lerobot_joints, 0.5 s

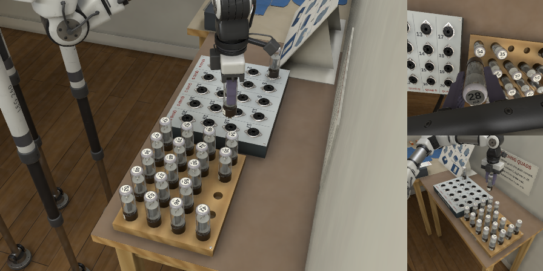R joints -41 106 78 103 72 97 97, 705 -107 227, 2 0 -100, 31 -95 1, 29. Torso joints 611. Base. Camera 879 -885 861, -21 69 -69, 96 28 -1
{"j1.pos": -41.4, "j2.pos": 106.4, "j3.pos": 78.2, "j4.pos": 103.4, "j5.pos": 71.9, "j6.pos": 96.7, "j7.pos": 97.0, "grip.pos": 27, "t1.pos": 611.5, "forward.pos": 0.0, "left.pos": 0.0, "turn_left.pos": 0.0}

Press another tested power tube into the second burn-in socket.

{"j1.pos": -58.0, "j2.pos": 101.7, "j3.pos": 76.1, "j4.pos": 107.1, "j5.pos": 75.1, "j6.pos": 99.0, "j7.pos": 118.3, "grip.pos": 20, "t1.pos": 611.5, "forward.pos": 0.0, "left.pos": -0.1, "turn_left.pos": 0.0}
